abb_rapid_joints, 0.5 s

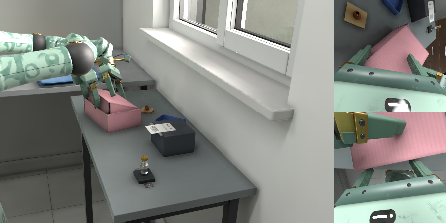R joints 110 -9 -97 80 113 -97 107, 502 130 851, 21 4 -98, 22 -98 1, 100. L joints 86 47 -72 90 124 -70 21, 610 153 846, 15 -66 -74, -56 -68 48, 100. Torso joints 188. Base. Camera 286 -1178 1345, 34 86 -38, 93 -36 4
T_ROB_R: MoveAbsJ [110.1,-9.1,-96.7,79.6,113.1,-97.2,106.6], vmax, fine, tool0;
T_ROB_R: g_MoveTo 99.6;
T_ROB_L: MoveAbsJ [86.0,47.2,-72.5,89.5,123.9,-70.2,21.3], vmax, fine, tool0;
T_ROB_L: g_MoveTo 99.6;
Set_torso [187.8];
Set_base [0.0,0.0,0.0];

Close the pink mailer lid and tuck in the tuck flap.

T_ROB_R: MoveAbsJ [110.3,-8.8,-96.9,81.0,113.1,-97.1,107.5], vmax, fine, tool0;
T_ROB_L: MoveAbsJ [85.7,47.0,-72.3,89.3,123.8,-70.1,20.5], vmax, fine, tool0;
T_ROB_L: g_MoveTo 99.5;
Set_base [0.0,0.1,0.0];
